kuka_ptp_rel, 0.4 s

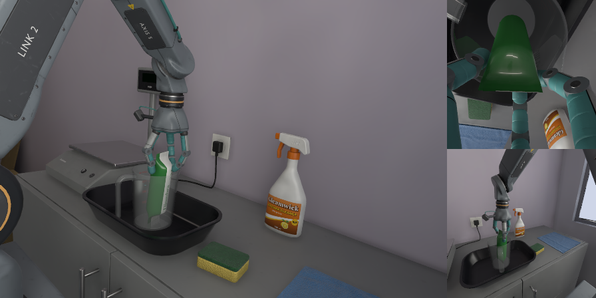R joints -15 20 107 -14 58 7, 501 128 1025, 6 4 -100, 99 -15 5, 38, tips 0 -45 150, 7 16 146, -16 7 147. Torso joints 511. Camera 11 -427 1230, 77 60 -20, 63 -77 10

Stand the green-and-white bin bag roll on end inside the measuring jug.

GRIP(61.7)
SET_thumb({thumb_x 0.0, thumb_y -33.4, thumb_z -1.6})
SET_index({index_x 13.0, index_y 6.7, index_z 1.5})
SET_middle({middle_x -14.0, middle_y 15.6, middle_z 4.4})
